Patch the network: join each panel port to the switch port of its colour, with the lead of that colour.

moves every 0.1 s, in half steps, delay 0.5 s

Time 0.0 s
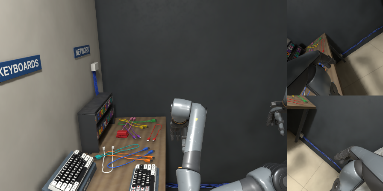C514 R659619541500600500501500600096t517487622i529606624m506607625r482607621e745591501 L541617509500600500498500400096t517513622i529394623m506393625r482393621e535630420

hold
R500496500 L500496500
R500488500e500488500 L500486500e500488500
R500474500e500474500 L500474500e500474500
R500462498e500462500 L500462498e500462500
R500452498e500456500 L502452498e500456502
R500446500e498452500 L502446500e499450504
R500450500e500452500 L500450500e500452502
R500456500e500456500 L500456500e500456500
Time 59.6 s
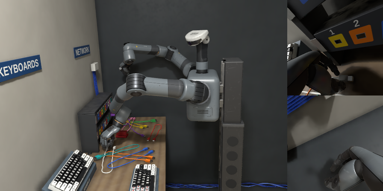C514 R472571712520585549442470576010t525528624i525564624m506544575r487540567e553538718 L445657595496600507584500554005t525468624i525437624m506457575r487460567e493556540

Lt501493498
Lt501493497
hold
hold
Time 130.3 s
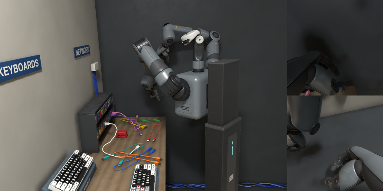C514 R542549712541574553415509552010t525528624i525564624m506544575r487540567e625516710 L525624716541591510512506401009t526472624i525436625m506457575r487460567e502519626

L487532504
L496510501
hold
hold
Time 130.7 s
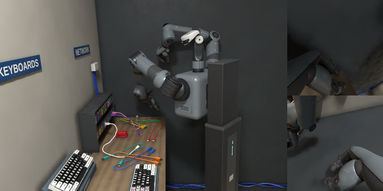C514 R542549713541574554415509552010t525528624i525564624m506544575r487540567e625516710 L523643715552584487483496402009t526472624i525436625m506457575r487460567e495538636

L510504479500498500500
L520512457
L522518447500498502500
L519520451
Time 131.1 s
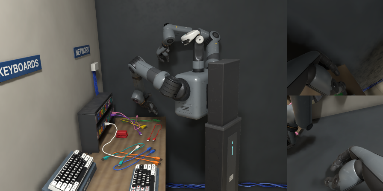C514 R542549712541574553415509552010t525528624i525564624m506544575r487540567e625516710 L521650715553584487484495401009t526472624i525436625m506457575r487460567e493546639

L514526470500498500500
L506534487
L501530496
L498522500
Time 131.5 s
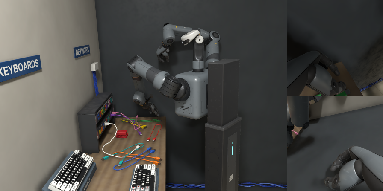C514 R542549713541574553415509552010t525528624i525564624m506544575r487540567e625516710 L524652710553584487485494401009t526472624i525436625m506457575r487460567e491545637

L489510502
L479504502
L475500504
L475500504
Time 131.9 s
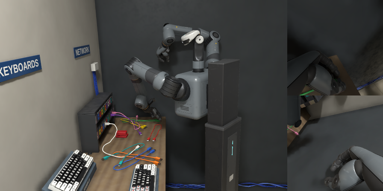C514 R542549712541574553415509552010t525528624i525564624m506544575r487540567e625516710 L526658704553584488486494401009t526472624i525436625m506457575r487460567e488547635

L485502503
L495506503
hold
hold
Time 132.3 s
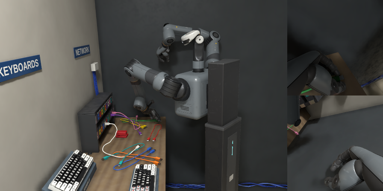C514 R542549712541574553415509552010t525528624i525564624m506544575r487540567e625516710 L523660704553584488486494401009t526472624i525436625m506457575r487460567e487550635

Li500499500
Li500498500
Lt499492500
Li499513497
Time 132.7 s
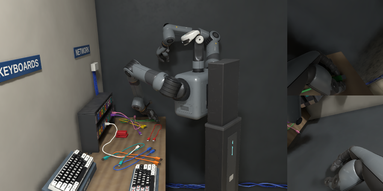C514 R542549712541574553415509552010t525528624i525564624m506544575r487540567e625516710 L521660705553584488486494401009t526472624i525436625m506457575r487460567e486551635

Li499513497
Lt500496500
Lt500492499
Lt500488498
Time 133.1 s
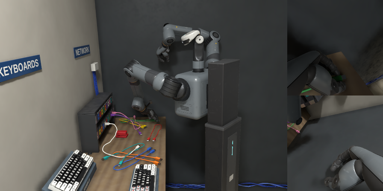C514 R542549712541574553415509552010t525528624i525564624m506544575r487540567e625516710 L521660705553584488486495401009t526472624i525436624m506457575r487460567e486551635

Lt500484496
L500504498t500482494
Lt500481493
Lt500483493
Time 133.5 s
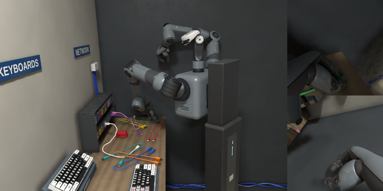C514 R542549713541574553415509552010t525528624i525564624m506544575r487540567e625516710 L521660705553584488486494401003t525469625i525442624m506457575r487460567e486551635

hold
hold
hold
L502498490
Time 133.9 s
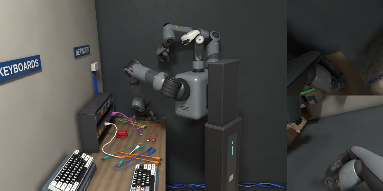C514 R542549712541574554415509552010t525528624i525564624m506544575r487540567e625516710 L521660705553584488486494401001t525465625i525440624m506457575r487460567e486551635

L504492476
L509492463
L510494455
L507498461
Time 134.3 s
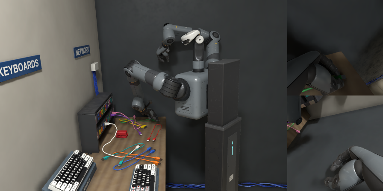C514 R542549712541574554415509552010t525528624i525564624m506544575r487540567e625516710 L521660705553584488486495401000t524464624i525439624m506457575r487460567e486551635

L505504472
L503504484
hold
L500500500
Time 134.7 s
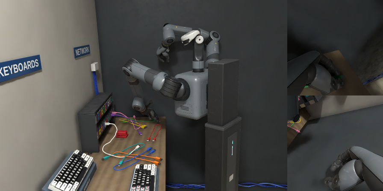C514 R542549713541574553415509552010t525528624i525564624m506544575r487540567e625516710 L522659699553584488486494401000t524463623i525438625m506457575r487460567e484549632

hold
Lt502507500i500501500
Lt504513499i500501500
Lt505517498
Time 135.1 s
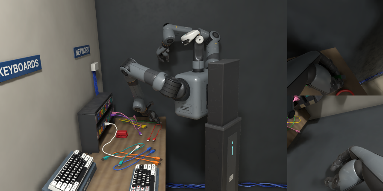C514 R542549713541574553415509552010t525528624i525564624m506544575r487540567e625516710 L523660694553584488486494401000t524463623i525438625m506457575r487460567e482548628

Lt503511499
Lt499500501i500498500
Lt497494502
hold
Lt498496501i500499500
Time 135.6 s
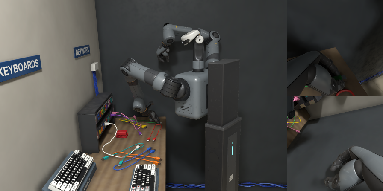C514 R542549713541574553415509552010t525528624i525564624m506544575r487540567e625516710 L523660694553584488486494401005t526469623i525438625m506457575r487460567e482548628

hold
Lt500499500
hold
hold
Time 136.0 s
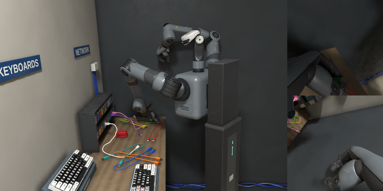C514 R542549713541574553415509552010t525528624i525564624m506544575r487540567e625516710 L523660694553584488486494401013t527476623i525437625m506457575r487460567e482548628

L500476502
L499456506
L498456522500502500500
L496470536
L492482545
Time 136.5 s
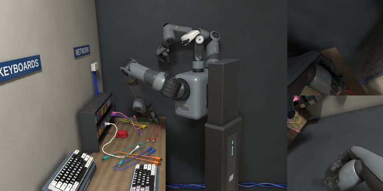C514 R542549713541574553415509552010t525528624i525564624m506544575r487540567e625516710 L523660694553584488486494401009t525472624i525436625m506457575r487460567e482548628

L492486543500502500500
L495492528
hold
hold
